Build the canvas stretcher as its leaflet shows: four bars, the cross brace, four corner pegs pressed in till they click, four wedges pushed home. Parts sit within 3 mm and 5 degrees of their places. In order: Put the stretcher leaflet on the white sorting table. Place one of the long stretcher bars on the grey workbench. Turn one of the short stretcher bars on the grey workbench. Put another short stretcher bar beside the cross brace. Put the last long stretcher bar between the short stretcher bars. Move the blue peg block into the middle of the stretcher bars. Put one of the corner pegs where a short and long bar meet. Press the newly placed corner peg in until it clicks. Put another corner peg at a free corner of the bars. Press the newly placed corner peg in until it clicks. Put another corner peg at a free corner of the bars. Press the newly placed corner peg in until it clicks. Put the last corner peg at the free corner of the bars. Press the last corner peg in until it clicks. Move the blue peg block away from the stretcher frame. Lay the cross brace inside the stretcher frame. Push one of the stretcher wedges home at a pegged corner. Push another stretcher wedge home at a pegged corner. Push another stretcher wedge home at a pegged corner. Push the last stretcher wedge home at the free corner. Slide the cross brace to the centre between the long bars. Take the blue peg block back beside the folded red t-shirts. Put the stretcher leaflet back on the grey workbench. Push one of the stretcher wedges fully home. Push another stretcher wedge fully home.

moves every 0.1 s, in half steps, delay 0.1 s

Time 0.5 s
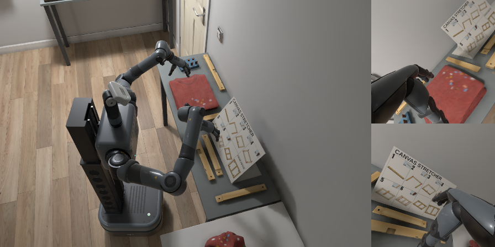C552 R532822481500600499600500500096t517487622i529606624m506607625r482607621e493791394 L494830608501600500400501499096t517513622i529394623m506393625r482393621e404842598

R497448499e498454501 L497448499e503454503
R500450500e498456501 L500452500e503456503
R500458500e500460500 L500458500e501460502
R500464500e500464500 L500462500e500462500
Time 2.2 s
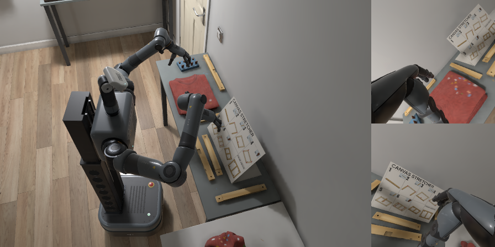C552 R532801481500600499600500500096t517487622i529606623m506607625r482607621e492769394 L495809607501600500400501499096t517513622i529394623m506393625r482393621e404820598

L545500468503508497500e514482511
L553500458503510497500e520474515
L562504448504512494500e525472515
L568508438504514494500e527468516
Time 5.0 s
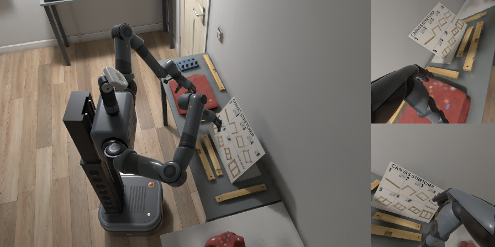C552 R532801481499600499600501500096t517487622i529606623m506607625r482607621e493769394 L504851584501600504404500529096t517513622i529394623m506393625r482393621e419739585

L478490519496494500500
L483494512498496501500
L490496507
hold
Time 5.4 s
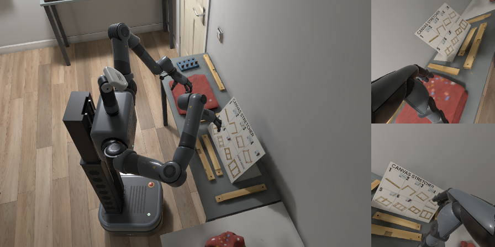C552 R532801481500600499600500500096t517487622i529606623m506607625r482607621e492769394 L498848589501600501403501524096t517513622i529394623m506393625r482393621e417735580

hold
hold
R498500501
R494502505503500503500
R489506514510500507500
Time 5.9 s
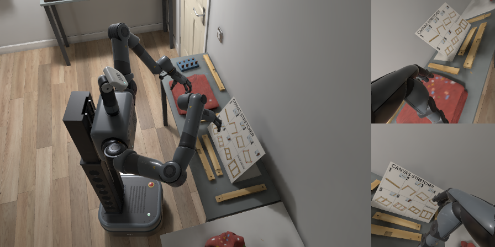C552 R532801481500600499600500500096t517487622i529606623m506607625r482607621e492769394 L497848589501600501403500524096t517513622i529394623m506393625r482393621e417735580

R482510524518502510500e499502498
R473512532524504513500e498500495
R463512539529506520500e499506494
R453512546537508527500e499510494
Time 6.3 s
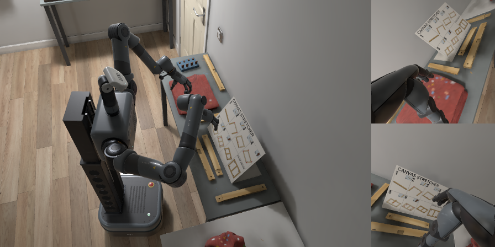C552 R527803487493599512600508499096t517487622i529606623m506607625r482607621e493770394 L497848589501600501403500524096t517513622i529394623m506393625r482393621e417735580

R445510554542510534500e498510492
R438502557545514541500e498510492
R432492562551520549500e499514494
R428482564553526559500e498514492
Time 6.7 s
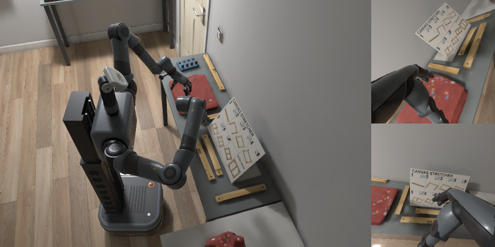C552 R515804499472586541595532497096t517487622i529606623m506607625r482607621e492771393 L497848589501600501403500524096t517513622i529394623m506393625r482393621e417735580

R427470562554532570500e498518492
R434454557552538580500e498520486
R444442552550544591500e498520490
R462432546549548603500e496520486
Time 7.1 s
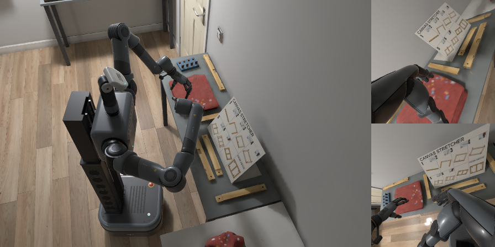C552 R498797514453542578566575498096t517487622i529606623m506607625r482607621e492775391 L497848589501600501403500524096t517513622i529394623m506393625r482393621e417735580

R483428539545552613500e496524486
R508430527539554623500e495524485
R532436518534556632500e496526486
R557454509530558638500e495526485
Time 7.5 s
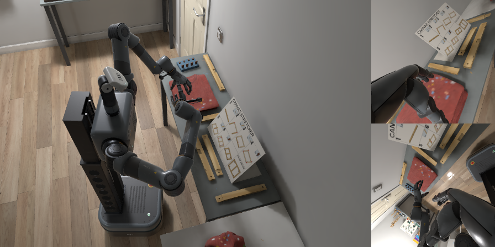C552 R495779524482481597489598517096t517487622i529606623m506607625r482607621e491779388 L497848589501600501403500524096t517513622i529394623m506393625r482393621e417735580

R576478498527558646500e493524485 Le495504504
R591506487522558650500
R598534479522560655500 L500500500
R593538491520558630500
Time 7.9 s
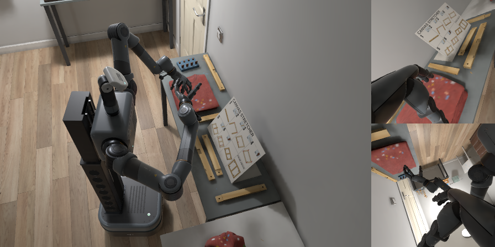C552 R514773524552483584424536554096t517487622i529606623m506607625r482607621e490783386 L497848589501600501403500525096t517513622i529394623m506393625r482393621e416735580

R587524508512556594500e515484528
R576522518501556570500e522474543
R561542514491556563500e521468545
R543560502484554560500e518466549
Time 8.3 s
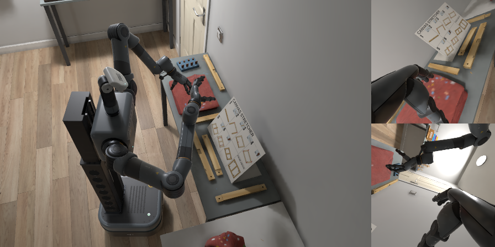C552 R534782523579530554452475584096t517487622i529606623m506607625r482607621e493781390 L498848589501600501403500524096t517513622i529394623m506393625r482393621e416735580

R526572490477554556500e515466548
R512572477478556558500e512466545
R500556467489562567500e507468534
R490542463497566572500e503470531
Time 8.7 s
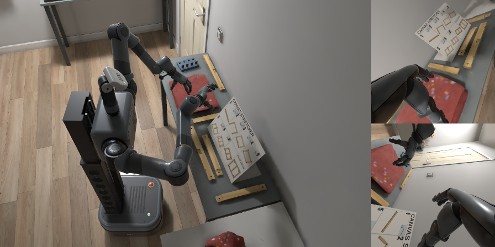C552 R540798520570570515502477597096t517487622i529606623m506607625r482607621e496774400 L497848589501600501403500524096t517513622i529394623m506393625r482393621e416735580

R478532462497566565500e502472528
R467526460493564558500e501472526
R457522463491560552500e500474524
R453516464488554545500e500478524
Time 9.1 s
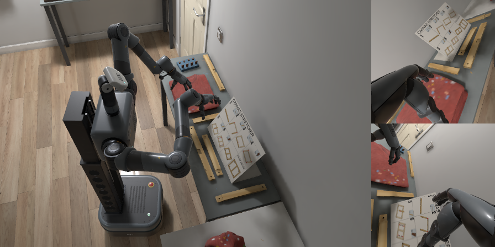C552 R535807510527595487557495582096t517487622i529606623m506607625r482607621e497768406 L497848589501600501403500524096t517513622i529394623m506393625r482393621e416735580

R452510467484548538500e499478522
R454506471484544532500e498480521
R457502473484538527500e498482519
R461498476486532522500
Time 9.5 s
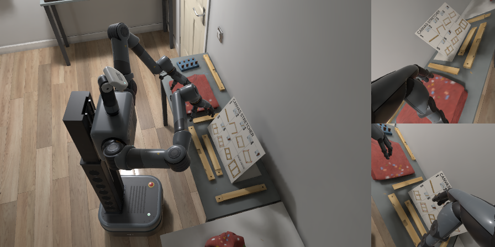C552 R523810502490596474581523554096t517487622i529606623m506607625r482607621e496764410 L497848589501600501403500524096t517513622i529394623m506393625r482393621e416735580

R464494479486526517500
R472496482486520513500
R479496488489514509500
R488496492494508505500
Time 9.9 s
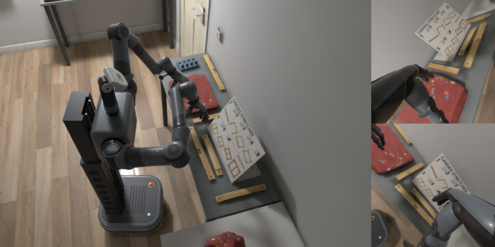C552 R514810497471590469586539533096t517487622i529606623m506607625r482607621e496761413 L497848589501600501403500524096t517513622i529394623m506393625r482393621e416735580

R494498496497504503500
hold
hold
hold
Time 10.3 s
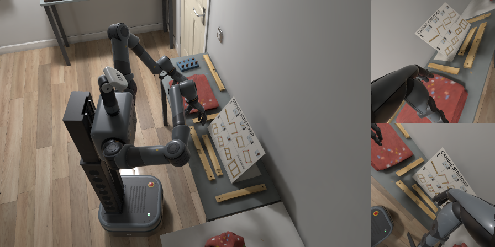C552 R512809496467588467586543528096t517487622i529606623m506607625r482607621e496760414 L497848589501600501403500524096t517513622i529394623m506393625r482393621e416735580

B506500500
B518500500
B532500500
B545500500
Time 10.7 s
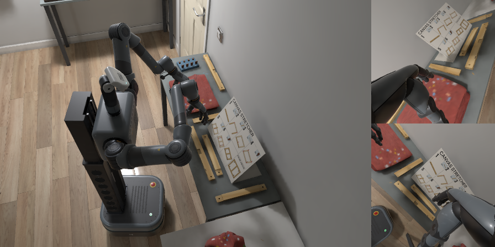C552 R516809496467589467586542528096t517487622i529606623m506607625r482607621e499761414 L501848589501600501403501524096t517513622i529394623m506393625r482393621e420735580

B554500500
B557500500
B557500501
B552500501
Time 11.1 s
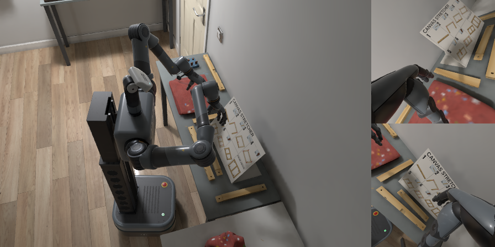C552 R542810496466588467586543528096t517487622i529606623m506607625r482607621e522761414 L527849589500600501403500524096t517513622i529394623m506393625r482393621e442735580

B544500501
B533500500
B518500500
hold
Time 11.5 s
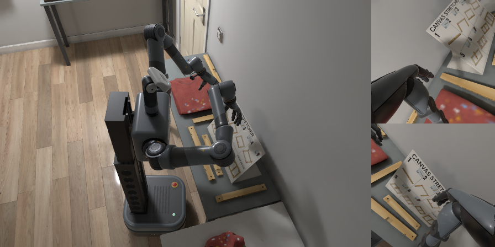C552 R560810497466588467586543529096t517487622i529606623m506607625r482607621e541761414 L545849590500600501403500524096t517513622i529394623m506393625r482393621e461735580

L489496501499498498500
L491496500
hold
hold
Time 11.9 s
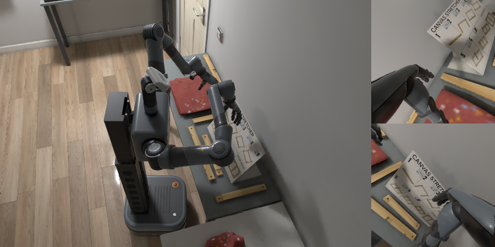C552 R558809497467589467586543529096t517487622i529606623m506607625r482607621e543761414 L543848590501600501403501523096t517513622i529394623m506393625r482393621e463736581

hold
hold
hold
hold
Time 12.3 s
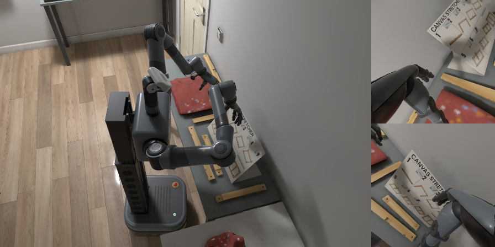C552 R559809497467588467586543529096t517487622i529606623m506607625r482607621e543761414 L544848589501600501403501523096t517513622i529394623m506393625r482393621e463736581

hold
R525504506t500505501i500496501m500495500r500495500
R546504514501500497500t500510502i499490501m500489500r501489500
R557506520502498495500t500510501i499488501m500488500r501488500
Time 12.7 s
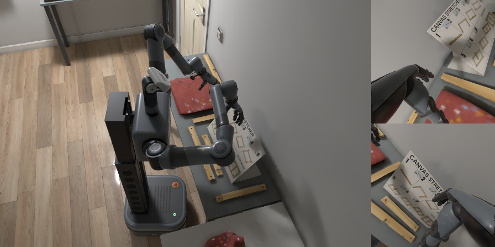C552 R563810498467589467586543528096t517490623i529603624m506604625r482603621e543761415 L544848589501600501403501523096t517513622i529394623m506393625r482393621e462736581

R565506521504498494500t500512500i499488500m500488500r501488500
R566508520t500512500i499489500m500488500r501488500
R564508519502500495500t500512500i499489500m500488500r501488500
R561512518504500494500t500514500i499489500m500488500r501488500
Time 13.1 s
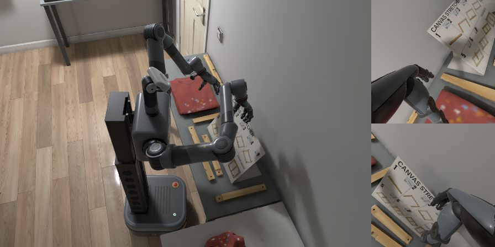C552 R577811502470590468587540530065t517506624i527587625m506587625r484587621e544763421 L544848590501600501403501523096t517513622i529394623m506393625r482393621e462736581

R554516517t500512500i499489500m500488500r501488500
R542524514501498497500t500510500i499488500m500488500r501488500
R531530510t500509500i500495500m500493500r500495500e502510519
R522532505501500497500t500504500i499494500m500495500r500495500
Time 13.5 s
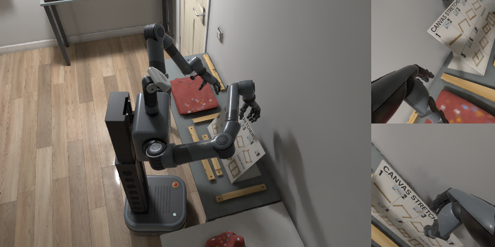C552 R588816506472591469587537531036t517520624i526572625m506572625r485572621e545767427 L544848590501600501403501523096t517513622i529394623m506393625r482393621e462736581

R515532504t500503500m500497500
R513532505t500499500i500498500m500499500
R512528503t500508498i500495499m500497499
R507516501t500502500i500499500m500499500
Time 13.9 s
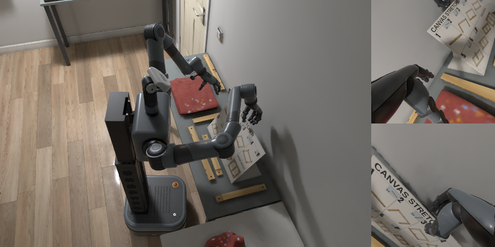C552 R592823507473591470588537531029t517523624i525569625m506569625r485569621e546770430 L544848589501600501403501523096t517513622i529394623m506393625r482393621e462736580

R503506501t500505499i500497499m500498499
Rt500498500i500502500m500501500
Rt500499500
Rm500501501
Rt500499501
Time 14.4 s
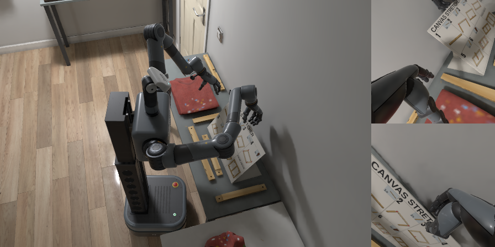C552 R592824507473591470588536531025t517526623i525568624m506568624r485569621e546771430 L544848590501600501403501523096t517513622i529394623m506393625r482393621e462736580

hold
hold
R502512499499500503500
R504524498498500505500
R501530497498502505500
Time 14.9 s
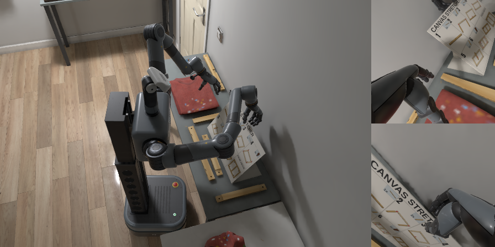C552 R593826507472591469587538531026t517525624i525568624m506568625r485569621e546772431 L544848589501600501403501523096t517513622i529394623m506393625r482393621e462736580

R494528496498502505500
R489526496498500505500
R489522496500500504500
R492512497499500503500
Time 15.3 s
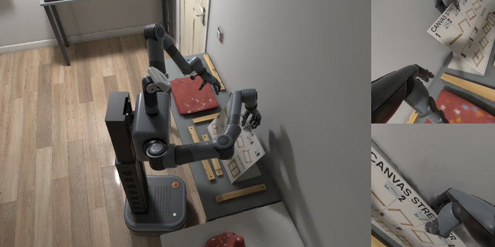C552 R591832506468589468586542530026t517525624i525568624m506568625r485569621e547775431 L544848590501600501403501523096t517513622i529394623m506393625r482393621e462736580

hold
R500500500
hold
Rt500503500i500498500m500497500r500497500
Rt500506500i500496500m500494500r500495500
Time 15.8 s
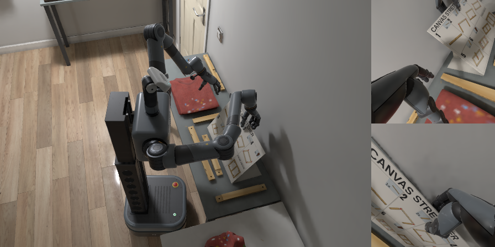C552 R591833506467589468586542529026t517526624i525568624m506568625r486568621e547776431 L544848590501600501403501523096t517513622i529394623m506393625r482393621e462736580

Ri500496500r500495500
Rt500505500i500496500m500494500r500494500
Rt500505500i500496500m500494500r500495500
Rt500505500i500496500m500494500r501494500
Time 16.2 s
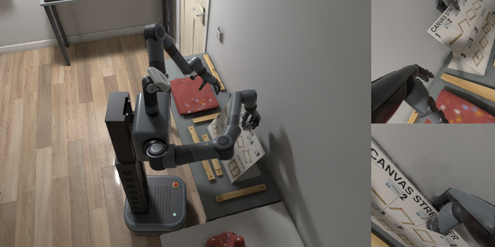C552 R591833506467589468586542529014t517532624i525563625m506561625r486561621e547776431 L544848590501600501403501523096t517513622i529394623m506393625r482393621e462736580

Rt500500499i500495500m500494500r501494500
Rt500499499i500495500m500494499r501494500
Ri500495500m500495499r500495500
Ri500495500m500497500
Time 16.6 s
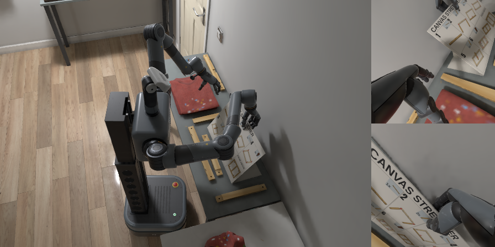C552 R590833506467589468586542529006t517532623i524557625m506553625r487554621e547775431 L544848590501600501403501523096t517513622i529394623m506393625r482393621e462736580

Ri500495500
Rt500504499i500498499m500499499
Rt502517495i499492496m500495497
Rt503529489i499486493m500492496r500495500
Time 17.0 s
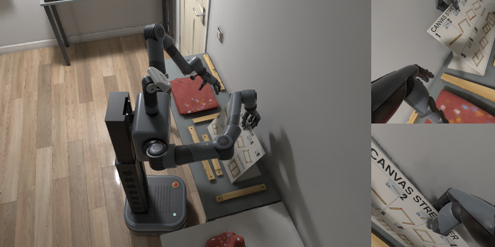C552 R590833506467589468586542529002t517533623i524552624m506551624r487552621e547776431 L544848590501600501403501523096t517513622i529394623m506393625r482393621e462736580

Rt505535483i499483491m500489494
Rt505533483r501493497
Rt505533483i499482491m500488494r501491496
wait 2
R500498500
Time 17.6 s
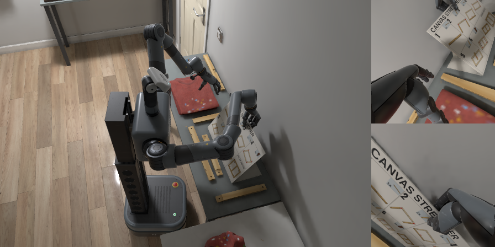C552 R591833506467589468586542530000t517537623i524550623m506550624r487550622e547775431 L544848590501600501403501523096t517513622i529394623m506393625r482393621e462736580

R499496498
R500494500
R500492500
hold
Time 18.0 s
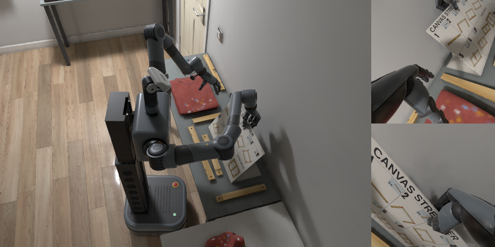C552 R591832506467589468585543530000t517537623i524550623m506550624r487550622e547775431 L544848589501600501403501523096t517513622i529394623m506393625r482393621e462736580

hold
hold
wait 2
R497486499
R493474499
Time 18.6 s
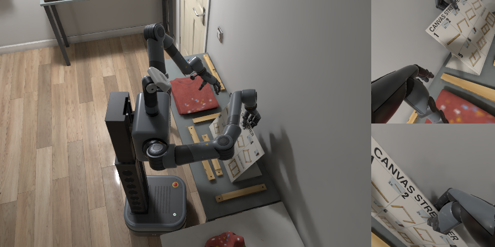C552 R590832506467589468586543530000t517537623i524550623m506550624r487549622e547775431 L544848590501600501403501523096t517513622i529394623m506393625r482393621e462736580

R492470497e496476495
R492470497e496478495
R493468494
R493468490
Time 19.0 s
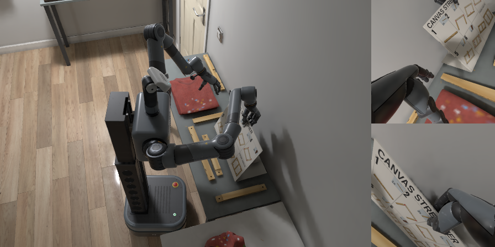C552 R589826505467589468586542530000t517537623i524551624m506549624r487547621e546771430 L544848590501600501403501523096t517513622i529394623m506393625r482393621e462736581

R499470483
R501472478
R502474475
R502478479
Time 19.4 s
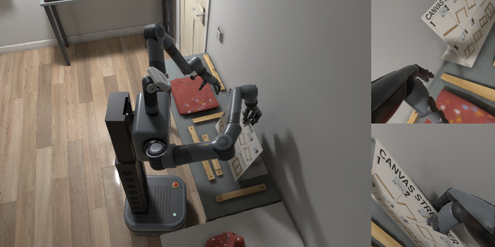C552 R589820501467589468586542529000t517537623i524551624m506549624r487547621e546769426 L544848590501600501403501523096t517513622i529394623m506393625r482393621e462736581

R500486487
hold
Rr500497498
R500498500
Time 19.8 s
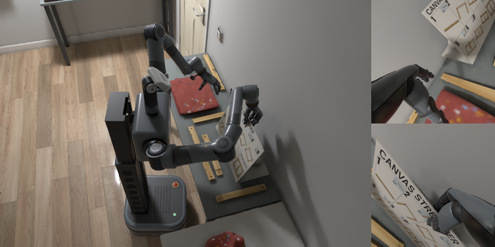C552 R589817499467589468586542529000t517537623i524551624m506549624r487547621e546768424 L544848589501600501403501523096t517513622i529394623m506393625r482393621e462736581

hold
hold
R501494473
R503490448
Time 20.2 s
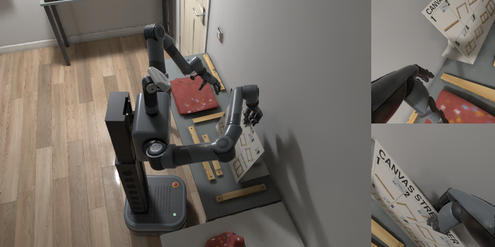C552 R589817499467589468586542530000t517537623i524551624m506549624r487547621e546768424 L544848590501600501403501523096t517513622i529394623m506393625r482393621e462736581

R503488435
R503488430e490494441
R503488430e486490440
R505490429
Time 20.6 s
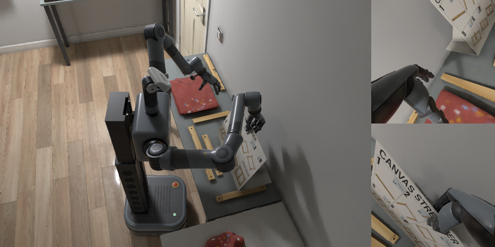C552 R590815484467589468586542530000t517537623i524551624m506549624r487547620e544767412 L544848589501600501403501523096t517513622i529394623m506393625r482393621e462736581

R509492428
R511494429
R515496427
R517498426
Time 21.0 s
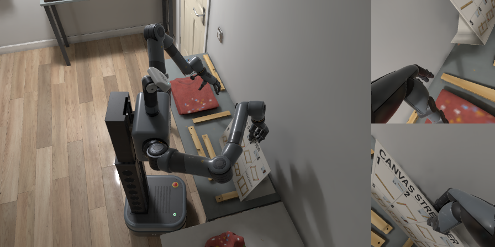C552 R592814468467589468586542530000t517537623i524551624m506549624r487547620e541767399 L544848590501600501403501523096t517513622i529394623m506393625r482393621e462736581

R517498426e477498454
R515498427498498501500e476498456
R515496427e478502462
R517498426e476502462
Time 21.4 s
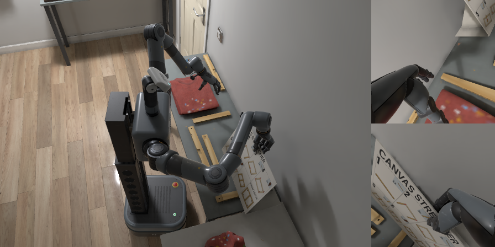C552 R596814451467589468585542530000t517537623i524551624m506549624r487547620e536767389 L544848590501600501403501523096t517513622i529394623m506393625r482393621e462736581

R518500428e474502463
R518498428e476502467
R518498428e478504471
R515498427500498500500e476502471
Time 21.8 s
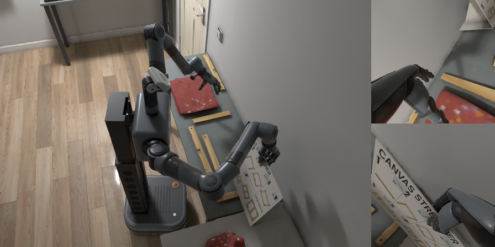C552 R600814435467589468585542530000t517537623i524551624m506549624r487547620e531768381 L544848589501600501403501523096t517513622i529394623m506393625r482393621e462736581

R515498427
R515498427
R517498426
R518498428
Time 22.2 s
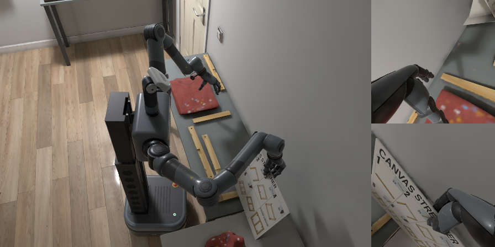C552 R603814419468589468585542531000t517537623i524551624m506549624r487547620e526769375 L544848589501600501403501523096t517513622i529394623m506393625r482393621e463736580

R516498429m500489493r500498499
R515498427
R515498427498498501500e489498490
R517498426e488494492
